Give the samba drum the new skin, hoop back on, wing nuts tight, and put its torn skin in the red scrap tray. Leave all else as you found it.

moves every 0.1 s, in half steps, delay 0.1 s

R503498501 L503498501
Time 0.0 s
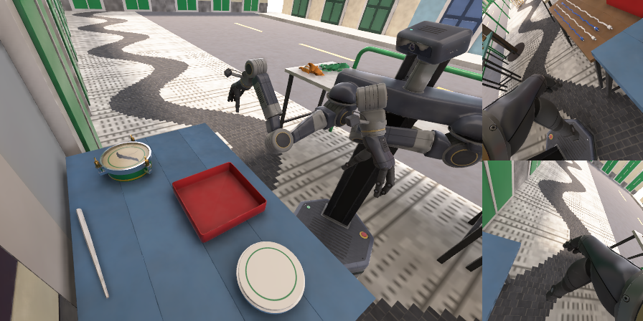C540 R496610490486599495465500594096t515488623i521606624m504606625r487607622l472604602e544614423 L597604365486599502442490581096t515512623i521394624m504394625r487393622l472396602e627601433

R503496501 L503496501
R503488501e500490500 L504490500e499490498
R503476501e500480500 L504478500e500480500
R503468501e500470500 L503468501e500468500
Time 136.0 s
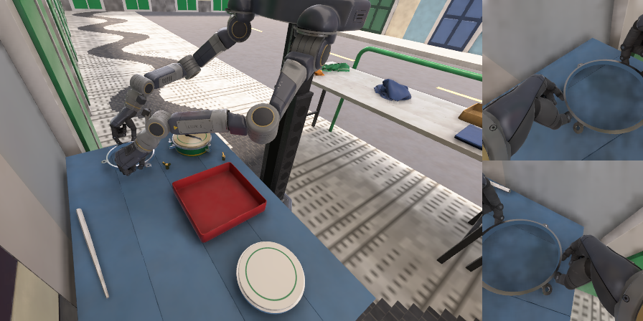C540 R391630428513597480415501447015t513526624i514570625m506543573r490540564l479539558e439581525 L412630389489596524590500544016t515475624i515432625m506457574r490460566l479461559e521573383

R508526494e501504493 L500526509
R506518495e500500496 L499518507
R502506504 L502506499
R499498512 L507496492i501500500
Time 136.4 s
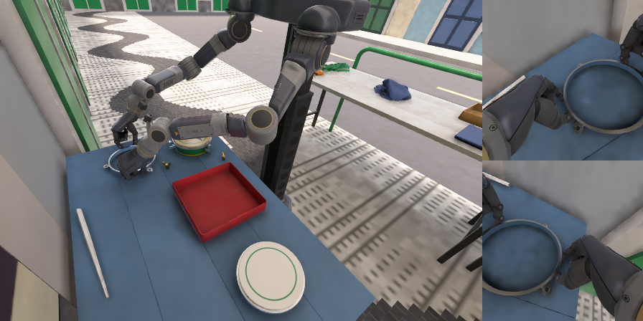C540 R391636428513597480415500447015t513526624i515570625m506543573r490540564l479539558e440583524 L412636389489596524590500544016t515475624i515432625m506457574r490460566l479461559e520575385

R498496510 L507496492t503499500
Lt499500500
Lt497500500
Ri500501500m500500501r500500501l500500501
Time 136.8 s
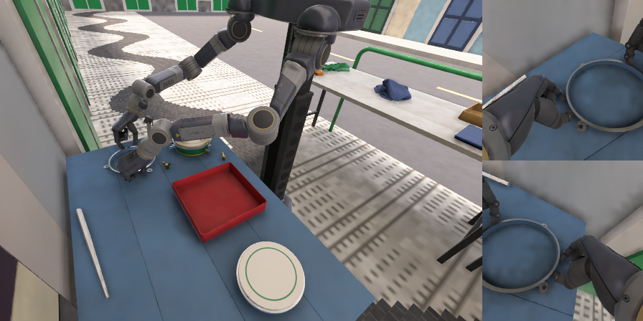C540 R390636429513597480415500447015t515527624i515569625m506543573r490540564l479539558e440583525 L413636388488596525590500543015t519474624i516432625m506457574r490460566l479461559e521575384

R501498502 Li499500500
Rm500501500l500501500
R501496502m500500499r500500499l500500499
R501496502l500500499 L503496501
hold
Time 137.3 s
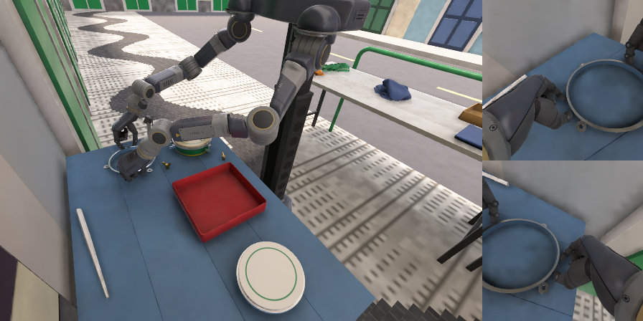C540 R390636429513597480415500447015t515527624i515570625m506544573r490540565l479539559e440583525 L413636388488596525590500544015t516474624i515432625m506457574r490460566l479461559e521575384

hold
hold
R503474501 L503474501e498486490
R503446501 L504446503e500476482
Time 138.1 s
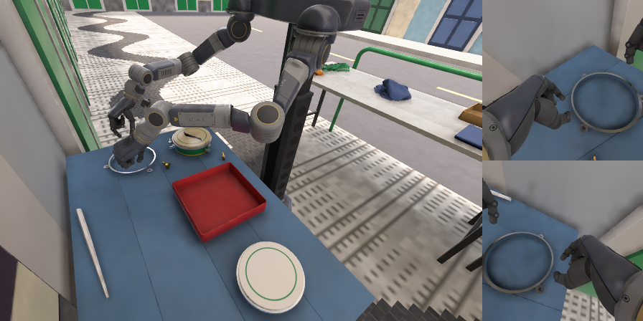C540 R391619430513597479415500447015t515527624i515570625m506543572r490540564l479539558e437579527 L414619388488596524590500544015t516474624i515432625m506457574r490460566l479461559e523570379

R580478548e526526552 L578478549496500497500
R587492554e537532555 L588492556496500497500e558520488
R590500555e546536551 L589500558496500497500e559524494
R592502554503500501500e551534547 L589502558e557526500
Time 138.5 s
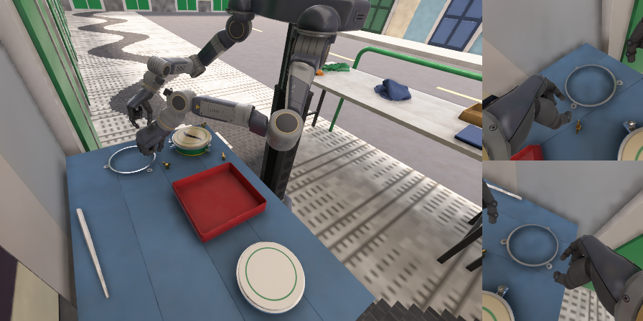C540 R408615441512597479415499447015t515527624i515570625m506543572r490540564l479539558e443584538 L432615399489597522590501544015t516474624i515432625m506457574r490460566l479461559e535572375

R592502554e554532543 L589502558498502496500e557526504
R592502554504500500500e557530542 L591502557496502497500e554526508
R590500555505498502500e558526539 L588502556496500497500e551524509
R586500552e555520538 L585500555496500497500e545520512
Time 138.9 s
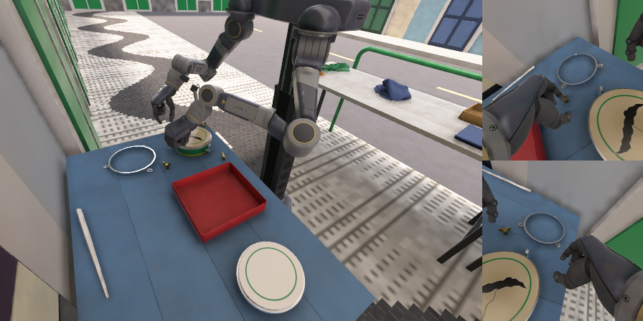C540 R428615452511598481415499448015t515527624i515570625m506543572r490540564l479539558e455592549 L451615411490598519590501544015t516474624i515432625m506457574r490460566l479461559e548578376

R573500543504500500500e544512532 L573500547e536516510
R556502534504500500500e529504524 L555502536498502496500
R531502519 L529502519498502496500
hold
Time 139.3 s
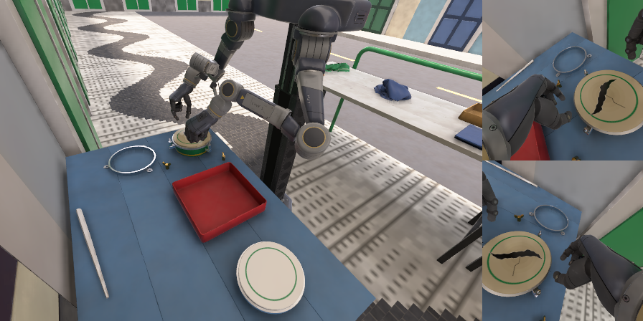C540 R442615461510598483415499447015t515527624i515570625m506543572r490540564l479539558e466595556 L465615419491598517590500544015t516474624i515432625m506457574r490460566l479461559e557582378

hold
hold
R503500501
hold
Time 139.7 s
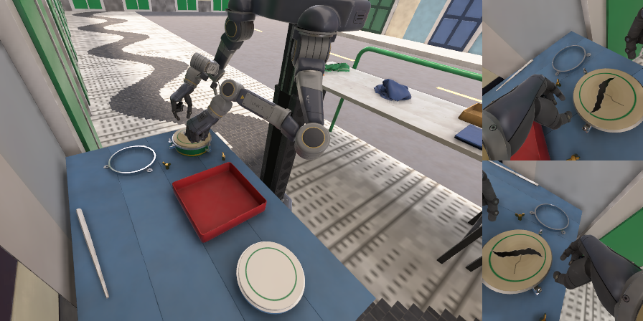C540 R442615461510598484415500447015t515527624i515570625m506543572r490540564l479539558e466594557 L465615420492598517590500544015t516474624i515432625m506457574r490460566l479461559e557582378

R503512501 L504512503
R503534501 L504536503
R503548501 L501550502
R503550501 L502550499
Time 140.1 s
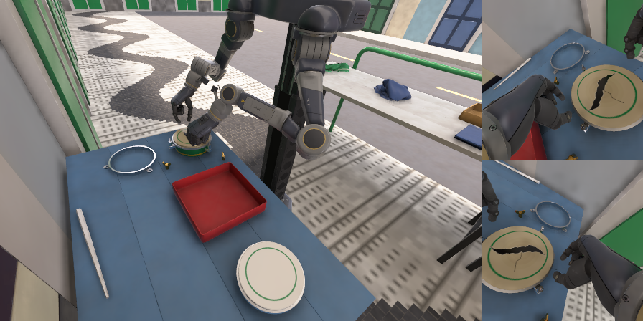C540 R442620461510598484415500447015t515527624i515570625m506543572r490540564l479539558e468595558 L465621420492598517590500543015t516474624i515432625m506457574r490460566l479461559e558584379

R504538498 L500536504
R507516492 L498516510
R508502489 L495504513
R509500491 L496500511
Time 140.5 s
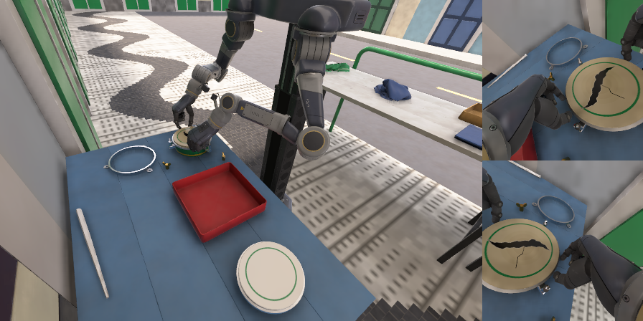C540 R443627460510598484415500447015t515527624i515570625m506543572r490540564l479539558e470595559 L465627421492598517590500543015t516474624i515432625m506457574r490460566l479461559e560586382

R506500495 L498498510t500501500
Rt501500500
Lt501501501i501500500
hold
Lt502500501
R505490497 L501492506t502500500
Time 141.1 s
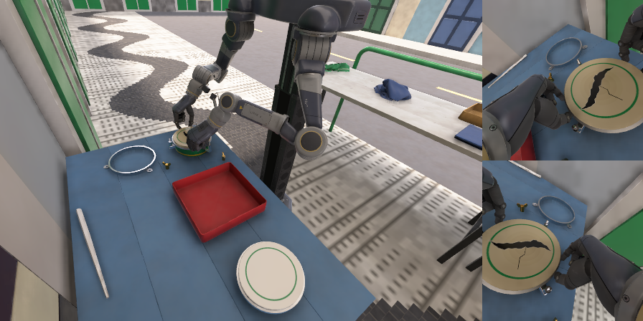C540 R443627459510598484415500448015t513526624i515570625m506543572r490540564l479539558e470596558 L464627422492598517590500544016t514475625i515431625m506457574r490460566l479461559e559587383

R505478497 L501478506
R507466497 L501464506i501501500e486488489
R507460497 L501458506t502500500e483486488
R510456489500496500500 L509456500500498500500e493488490
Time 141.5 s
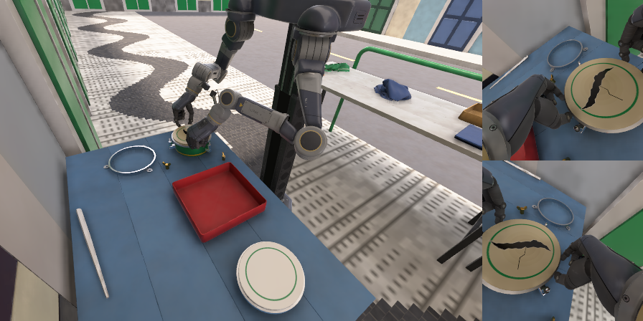C540 R443623460510598484415500448015t513526624i515570625m506543572r490540564l479539558e469596557 L464623422492598517590500544016t514475625i515431625m506457574r490460566l479461559e557586381

R519456474500490500500 L524456489500492500500e509490491
R524466462500486500500 L535466481501490502500t502499500e528492494
R526484457499486498500 L538482478501488502500
R523494465497488499500 L530494484502490499500
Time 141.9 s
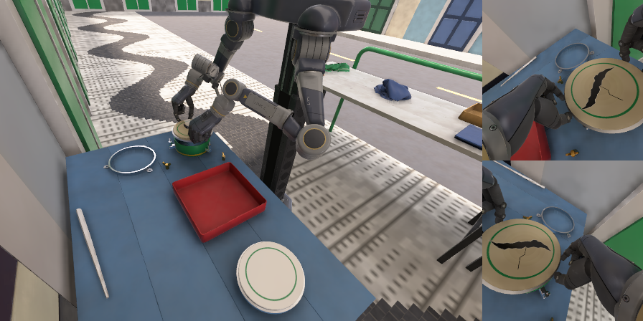C540 R445615455510598485418500443015t513526624i515570625m506543572r490540564l479539558e465597550 L468615418491598516587500549016t514475625i515432625m506457574r490460566l479461559e560584380

L515498495502496499500
R508498494 Lt503499499
L500498509i500501500
Lt503499500
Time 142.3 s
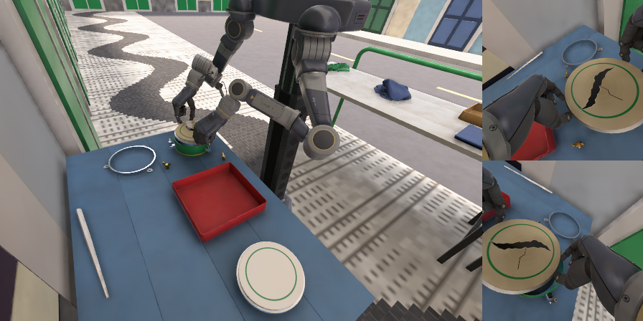C540 R447614451511598485421500439015t513526624i515570625m506543572r490540564l479539558e463598546 L472614415490598516585500553016t515475624i515432625m506457574r490460566l479461559e564584380

B500503500
R507498497500498500500 B502510500
R507498497 B504522500
Lt503498500 B506533500
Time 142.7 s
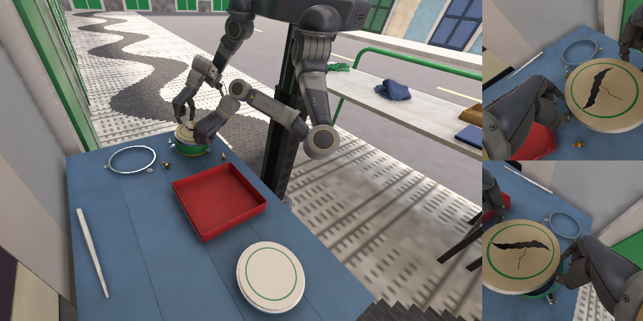C540 R448614450511598485421500439015t513526624i515570625m506543572r490540564l479539558e464598544 L473614414491598515585500553016t515475624i515432625m506457574r490460566l479461559e565584378

Li501501500 B508543500
B510551500
B511557499
B512560499
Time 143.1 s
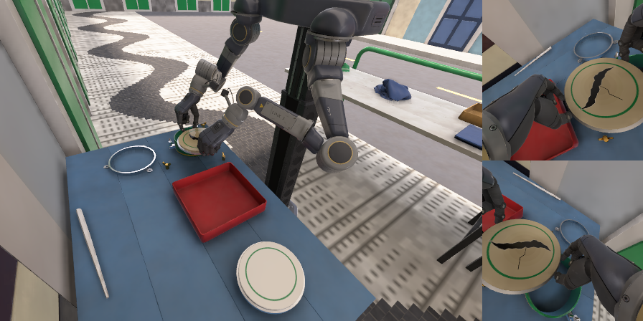C540 R455614433511598485421500439015t513526624i515570625m506543572r490540564l479539558e471598527 L480614397491598516585500553016t515475624i515432625m506457574r490460566l479461559e572584362

B512562500
B511562500
B511559499
R508498498 B511555499
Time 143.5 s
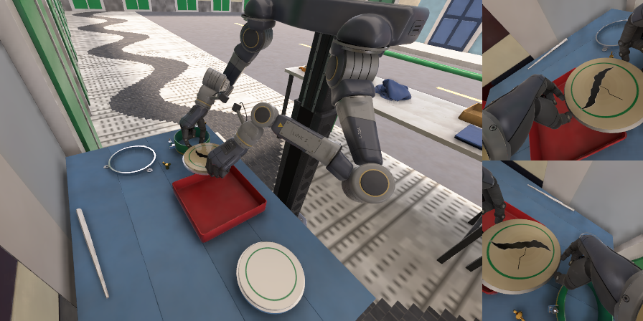C540 R466614407511598485421500439015t513526624i515570625m506543572r490540564l479539558e482598502 L491614372491598516585500553016t515475624i515432625m506457574r490460566l479461559e583584336

B509548500
B507540500
B506530500
B504519500
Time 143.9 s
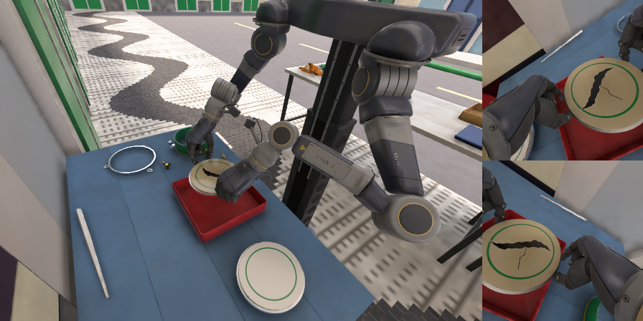C540 R475614386511598486420500439015t513526624i515570625m506543572r490540564l479539558e491598482 L500615351490598516585500553016t515475624i515432625m506457574r490460566l479461559e592584316

B501508500
Lt504498500
hold
hold
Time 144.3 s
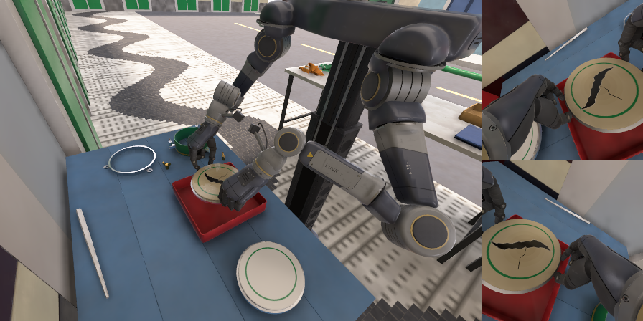C540 R477614382511598486420500439015t513526624i515570625m506543572r490540564l479539558e493598478 L502614347491598516585500553016t515475625i515432625m506457574r490460566l479461559e593584311

hold
Lt503499499
hold
hold
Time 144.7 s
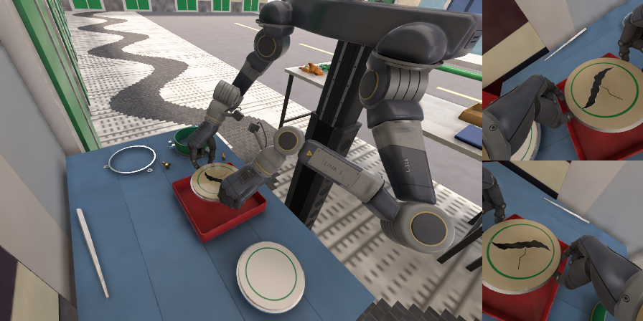C540 R477614383511598485420500439015t513526624i515570625m506543572r490540564l479539558e493598478 L502614347491598516585500553016t515475624i515432625m506457574r490460566l479461559e594584311

Li501502500
Lt503498500
R505500497 L499500507
R505510496504498503500 L496510506497502499500
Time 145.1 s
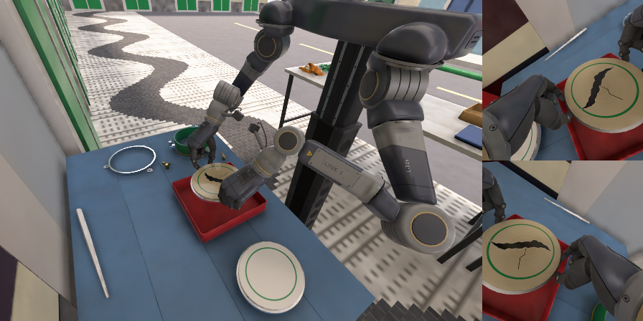C540 R477614383511598485420500439015t513526624i515570625m506543572r490540564l479539558e493598478 L502614347491598516585500553016t515475624i515432626m506457574r490460566l479461559e594584311

R502522495507498506500 L493522508491502495500
R499526494 L490526507t503498500
R498524496 L492524506
R503516496 L494514507
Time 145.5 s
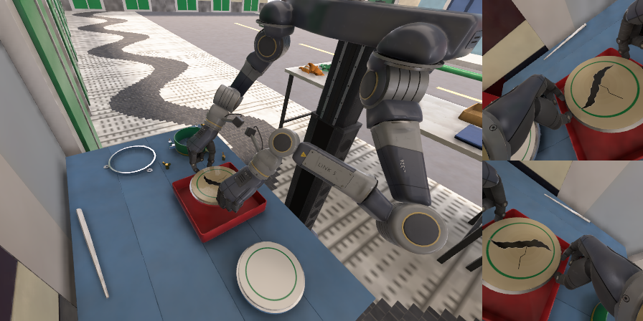C540 R476618382508599489421500439015t513527624i514570625m506543572r490540564l479539558e493598477 L500619347493599511585500553016t515475624i515432626m506457574r490460566l479461559e591585312

L499504507i500501499
R508500498500500500500 Lt503498500
hold
hold
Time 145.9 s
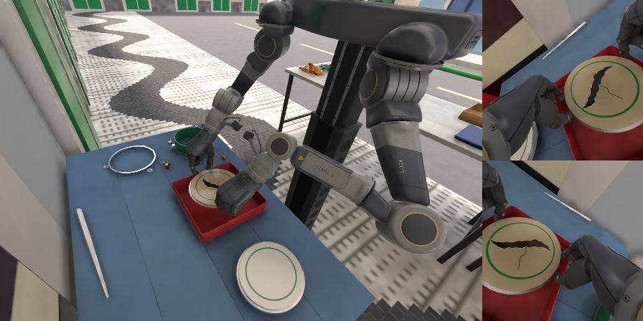C540 R475621382508599489420500440015t513527624i514570625m506543572r490540564l479539558e494598478 L500621347493599511585500553016t515475624i515432625m506457574r490460566l479461559e591585312

R510514498 L504514509t502497500i501500500
R513532499 L509532509t500498500m500500499
R513540500 L509540509r500500499l500499499
R513540500497496499500 L506540508501500502500i500501500m500500498e510504506
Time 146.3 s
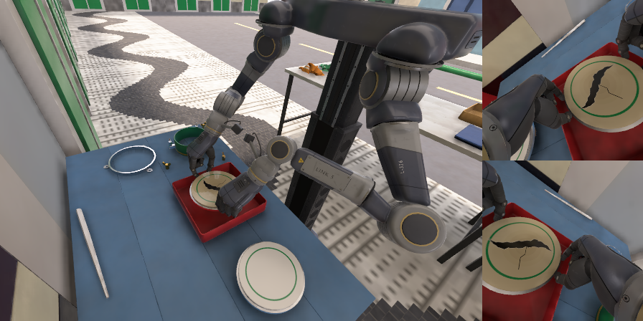C540 R476624382508599490420500440015t513526624i514570625m506543572r490540564l479539558e495599479 L501624347493599511585500553016t515474624i515431625m506457574r490460566l479461559e593586313

R511538499 L503538507
R507534497500498500500 L502534508
R505526497 L501526506502500499500
R505516497 L500516504
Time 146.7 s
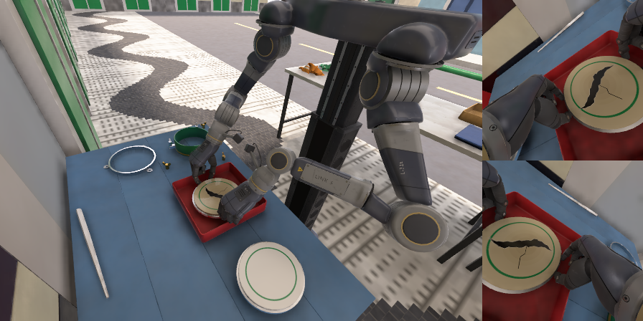C540 R477633382508599490421500439015t513526624i514570625m506543572r490540564l479539558e498599482 L502633347493599511585500553016t514474624i514431625m506457572r490460565l479460558e596587315

R502506504 L503506501
R500506509 L505504497
L505502497
R499502503
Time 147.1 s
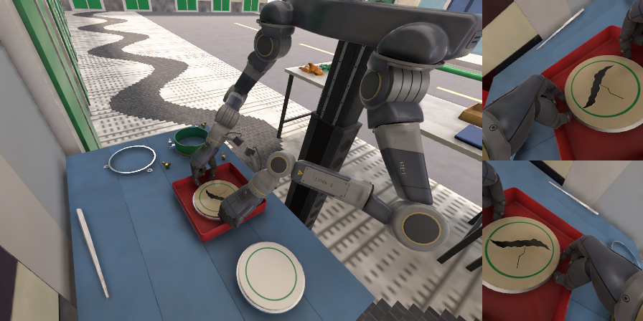C540 R477635383508599489421500438015t514526624i515570625m506543572r490540564l479539558e498598483 L502635347493599512585500553015t515474624i515432625m506457572r490460565l479460558e597587315

Lt500501500m500500502r500500501l500500501
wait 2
Lt500501500l500501501
L500500500
L499500498
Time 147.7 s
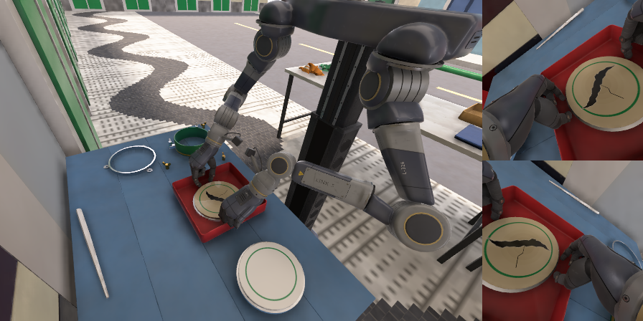C540 R477635383508599489421500438015t515526624i515570625m506543572r490540564l479539558e497598483 L503635347493599512585500553015t515474624i515432625m506457574r490460566l478461559e597587315

hold
hold
hold
R501474502 L503476501
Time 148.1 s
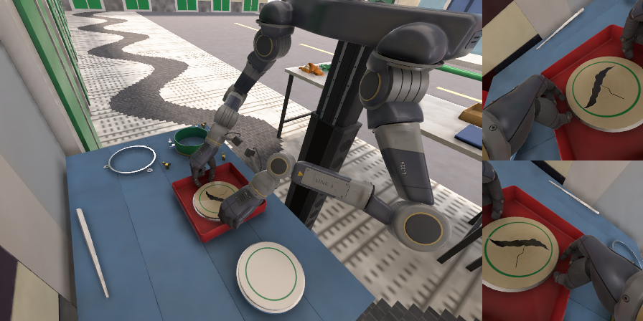C540 R476635383508599489421500438015t515526624i515570625m506543572r490540564l479539558e497598483 L502635346493599512585500553016t515475624i515432625m506457574r490460566l478461560e597587315

R501448502 L503450501
R503432501 L503430501
R506426495e478500468 L505424496e486482480
R519438471499500498500e472504445 L519438471e518468476
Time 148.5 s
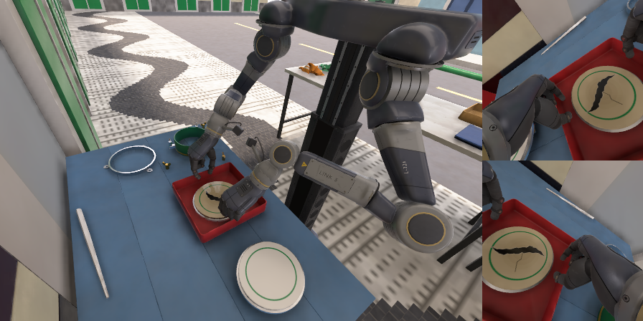C540 R477623383508599489421500438015t515526624i515570625m506543572r490540564l479539558e496598481 L503623346493599512585500553016t515475624i515432625m506457574r490460566l478461560e596586313

R536460445e472508422 L535460444501500502500e560460481
R550482428499502498500e475508410 L548482424
R555494419e474500408 L556496416503502501500
R556500416498500501500e474492408 L557500414
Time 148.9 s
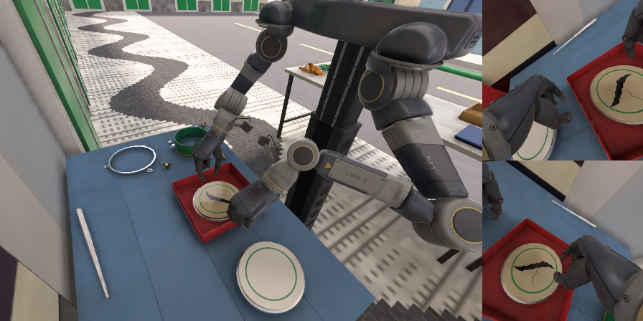C540 R484616371510599489421501439015t515526624i515570625m506543572r490540564l479539558e490599466 L510616333492599513585500553016t515475624i515432625m506457574r490460566l478461560e606577309

R556502416497500499500e479486408 L555500415
R554502417e485482407 L553500415
R555500419497500499500e492478409 L553500415497500499500
R557500418496500500500e499476410 L554500417495502498500
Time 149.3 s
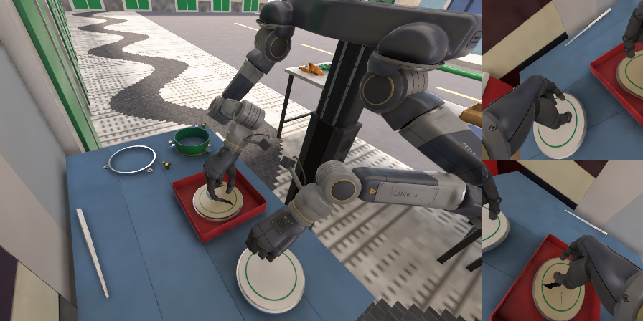C540 R496616352510599488420501439015t515526624i515570625m506543572r490540564l479539558e485596445 L522617313492599513585500552016t515475624i515432625m506457574r490460566l478461560e626565311

R555502419e506474413 L554500417492502497500
R554502422497500499500e514472416 L552500418491500495500
R551500425496500497500e521472422 L548500424493500494500
R543500436e521476437 L540500435494500496500
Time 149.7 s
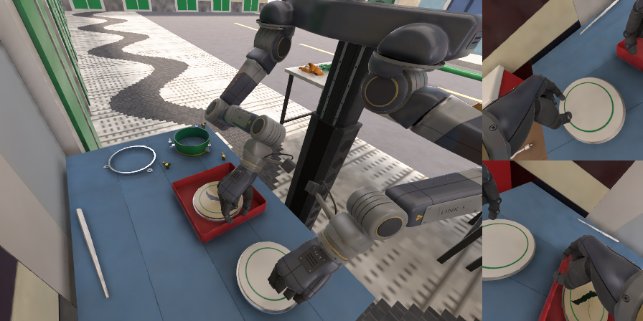C540 R508617333511599487420500440015t515526624i515570625m506543572r490540564l479539558e486590425 L534617294495600508586500552016t515475624i515432625m506457574r490460566l478461560e635553314

R532500452497500499500e518480454 L532500450
R518498476 L519498474
L506498495
R500498504
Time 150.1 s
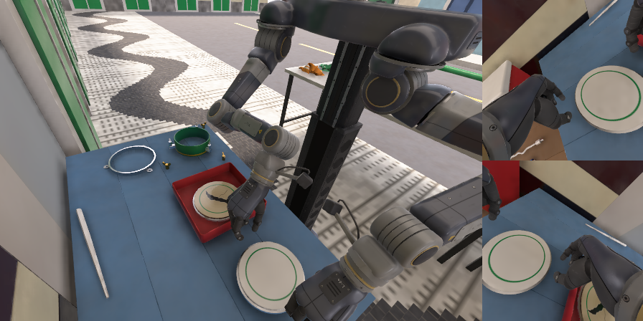C540 R513617324511598486420500440015t515526624i515570625m506543572r490540564l479539558e490586414 L540617285496600506586500552016t515475624i515432625m506457574r490460566l478461560e638547314

hold
hold
hold
hold
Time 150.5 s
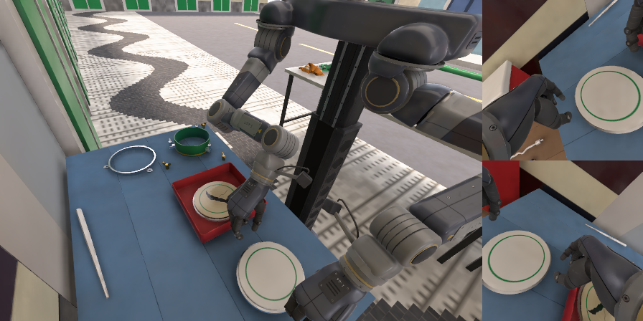C540 R513617324511598485420500440015t515526624i515570625m506543572r490540564l479539558e490586414 L539617285496600506586500552016t515475624i515432625m506457574r490460566l478461560e638547314

L501498506
hold
hold
hold
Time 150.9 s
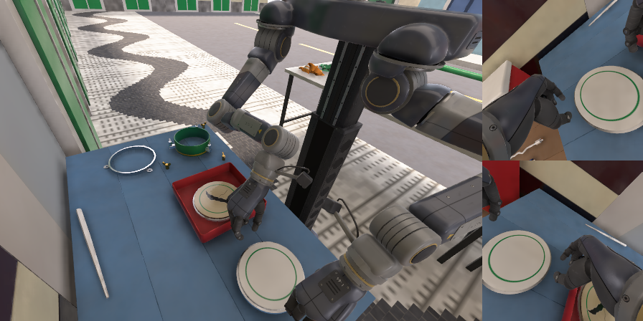C540 R513617324511598485420500440015t515526624i515570625m506543572r490540564l479539558e490586414 L540617285496600506586500552016t515475624i515432625m506457574r490460566l478461560e638547315

R502516504 L501516502
R504534503 L501534502
R504544503 L503542501
R503542501 L504542503
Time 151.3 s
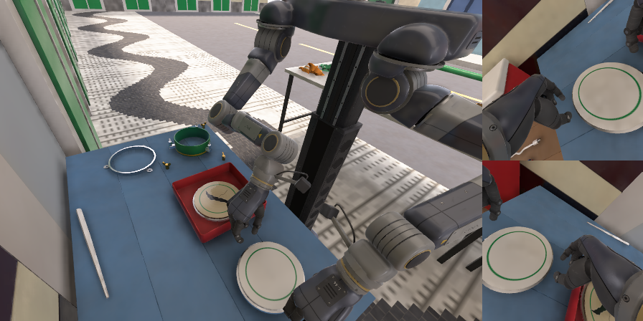C540 R514622324511598485420500440015t515526624i515570625m506543572r490540564l479539558e491587415 L540622285496600506586500552016t515475624i515432625m506457574r490460566l478461560e637550315

R503540501 L504540503
R503532501 L502532504
R505518497 L497518508
R508506494 L494504511
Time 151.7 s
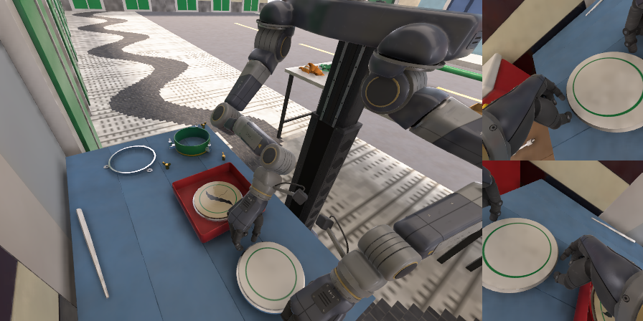C540 R514630324511598485420500440015t515526624i515570625m506543572r490540564l479539558e493590417 L540630285496600506586500552016t515475624i515432625m506457574r490460566l478461560e637556316

R507498492 L493498514
R506498495 L494496511
hold
L497498508t502500500
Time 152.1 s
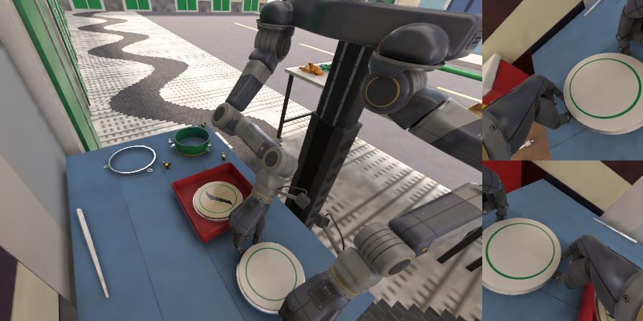C540 R515631322511598486420500440015t513526624i515570625m506543572r490540564l479539558e494589416 L539631287497600506585500552016t513475624i515431625m506457574r490460566l478461560e636557316

Lt503500500i501500501
hold
R504494500 L497496508
R504482500 L497482508t504499500i501501500
R504468500e491486491 L497468508
R504456498 L497458508
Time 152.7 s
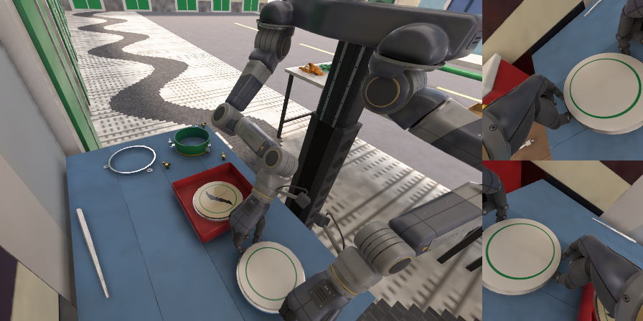C540 R515629322511598486420500440015t513526624i515570625m506543572r490540564l479539558e494589415 L539629287496600506585500552016t514475624i515431626m506457574r490460566l478461560e637557316

R501448502 L496450511t504499500e502466490
R498442510 L489442519
R486442522 L480444532t504499500
R468462548 L460462556504502503500i500501499
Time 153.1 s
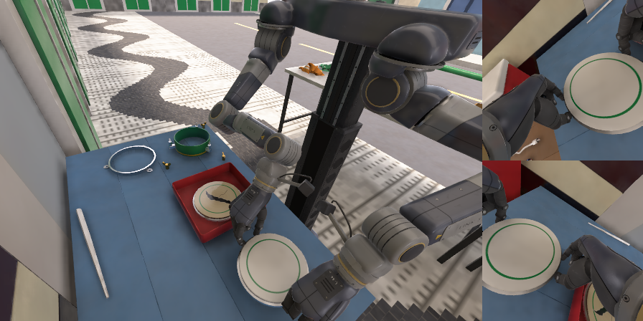C540 R515619323511598486420500440015t512526624i515570625m506543572r490540564l479539558e491586414 L539619287497600505585500552016t514475624i515431626m506457574r490460566l478461560e638550315

R451484574e468524568 L443484580506502504500
R442496585e470530587 L435496592509502505500
R439498586e482530593 L433498593509500505500t504498500
R442498587e491530595 L435498592510500506500
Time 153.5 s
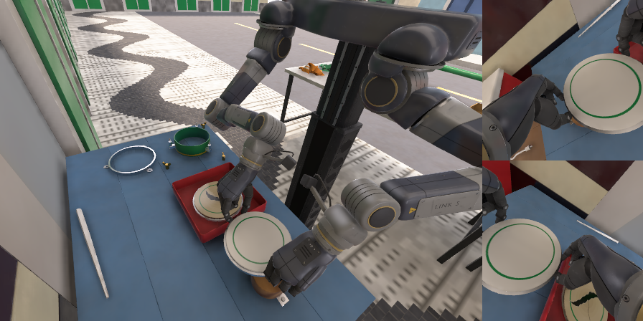C540 R504615337511598485420500440016t512526624i515570625m506543572r490540564l479539558e486591427 L528615301495599509586500551016t514475624i515432625m506457574r490460566l478461560e632555312

R443498586e499528598 L436496594510500506500t502498500l501500499
R443498586e510526597 L436496594509502505500t501498500m500500499r500500499
R442498587e519524597 L434498595506502504500
R442500587500500500500e529520595 L434498595m500500498l500499499
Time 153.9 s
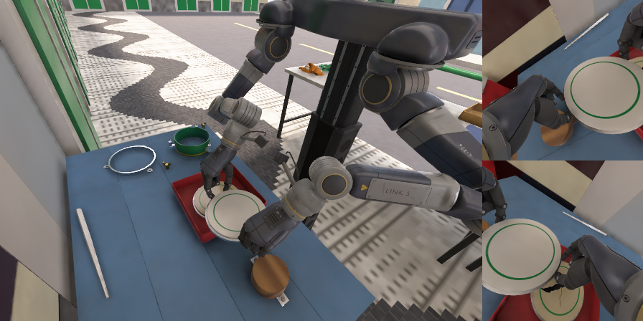C540 R491615355511598485420500440016t512526624i515570625m506543572r490540564l479539558e486597448 L515615320491599515586500551016t514475624i515432625m506457574r490460566l479461559e619566308

R442498587e535516589 L434498595
R443498586e537510584 L436498594
R445498581e534504577 L439500591
R454498570e527498562 L449498579
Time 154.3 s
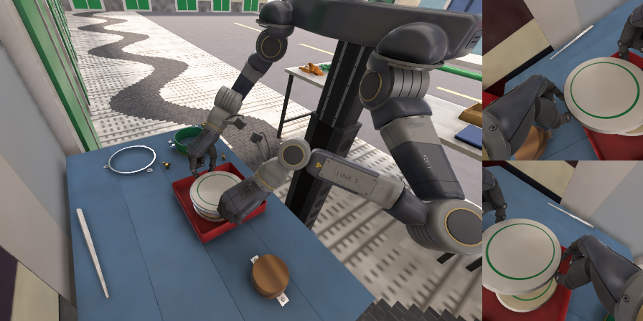C540 R477615374511598485420500441016t512526624i515570625m506543572r490540564l479539558e493601468 L501615339491598516586500551016t513475624i515431625m506457572r490460565l479460558e597577306

R466500556e520496548 L459498563
R483498530 L478498537
L492498517
hold
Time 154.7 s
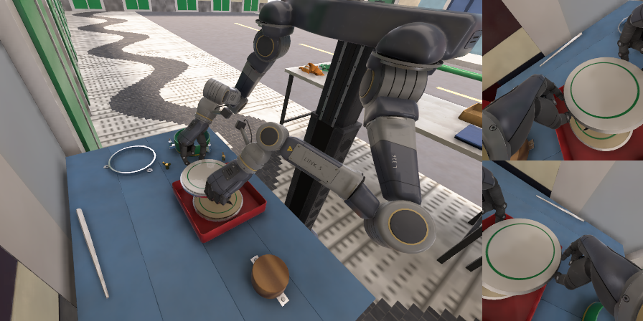C540 R468615387511598485420500441016t512526624i515570625m506543572r490540564l479539558e498600479 L492615351491598516586500551016t513474624i515431625m506457572r490460565l479460558e581581309

hold
hold
B499494499
B496483497
